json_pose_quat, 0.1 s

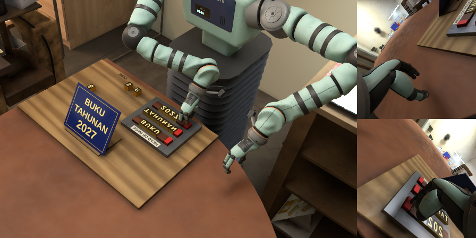R 335 121 795, 1 0 -100, 100 -2 1, 0, tips 18 37 68, 15 38 104, 5 37 62. L 409 370 838, 0 0 -100, -97 26 0, 43, tips 12 -12 104, 17 -67 105, 3 -67 105. Base. Camera 1137 648 1771, -58 -41 -71, -64 76 9
{"right": {"position": [0.335, 0.121, 0.795], "rotation": [0.002, 0.715, 0.700, 0.005], "gripper": 0.000, "thumb": [0.018, 0.037, 0.068], "index": [0.015, 0.038, 0.104], "middle": [0.005, 0.037, 0.062]}, "left": {"position": [0.409, 0.370, 0.838], "rotation": [0.001, -0.609, 0.793, 0.000], "gripper": 0.043, "thumb": [0.012, -0.012, 0.104], "index": [0.017, -0.067, 0.105], "middle": [0.003, -0.067, 0.105]}, "base": [0.000, 0.000, 0.000]}

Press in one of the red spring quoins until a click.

{"right": {"position": [0.333, 0.121, 0.791], "rotation": [0.000, 0.714, 0.700, -0.003], "index": [0.015, 0.041, 0.105], "middle": [0.005, 0.036, 0.062]}, "left": {"position": [0.410, 0.371, 0.838], "thumb": [0.013, -0.012, 0.104], "middle": [0.003, -0.068, 0.105]}}
